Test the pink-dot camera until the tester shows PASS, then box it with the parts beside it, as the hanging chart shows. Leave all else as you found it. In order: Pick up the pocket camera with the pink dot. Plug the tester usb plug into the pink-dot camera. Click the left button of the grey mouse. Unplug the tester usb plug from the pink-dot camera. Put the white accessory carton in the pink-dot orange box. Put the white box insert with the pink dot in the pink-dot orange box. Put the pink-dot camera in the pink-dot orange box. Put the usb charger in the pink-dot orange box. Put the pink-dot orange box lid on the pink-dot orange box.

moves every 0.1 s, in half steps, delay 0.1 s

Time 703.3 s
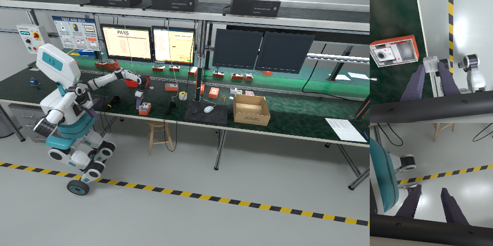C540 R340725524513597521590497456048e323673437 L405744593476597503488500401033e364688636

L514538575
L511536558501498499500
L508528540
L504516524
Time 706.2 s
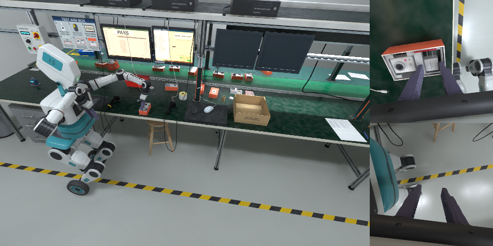C540 R340725524513597521590497456048e323673437 L408762610476597503488500401036e360698648

L500496500
L500478500
L499456499e500478494
L490430487e496466493
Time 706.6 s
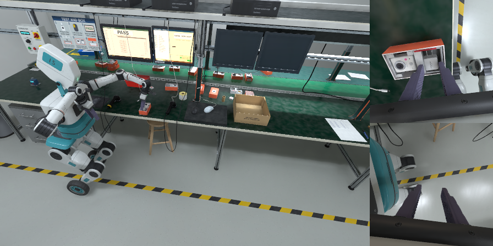C540 R340725524513597521590497456048e323673437 L408760610476597503488500401036e360697648

L475416474500502500500e495460491
L451420455500510500500e487448493
L431436439500518500500e485448495
L415456432500524500500e486462497
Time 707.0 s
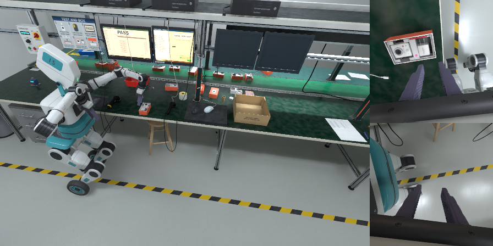C540 R340726524513597521590497456048e323673437 L402744604477597503485500401036e358688647

L408470430499530501500
L405476430500534503500
L408476430500534503500
L419480439500528503500
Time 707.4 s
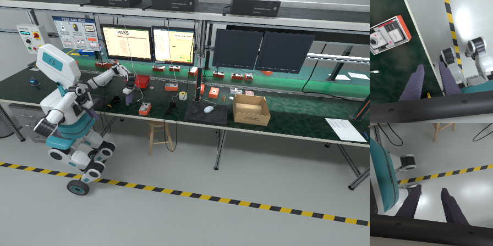C540 R340725524513597521590497456048e323673437 L383736589479597509464501407036e356681645

L433486450500524503500e503478475
L453490465500516503500
L472494480499510501500
L487498490
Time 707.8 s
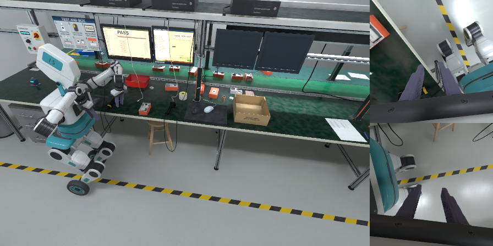C540 R340725524513597521590497456048e323673437 L368732578480597513448501415036e357676640

hold
hold
hold
hold
hold
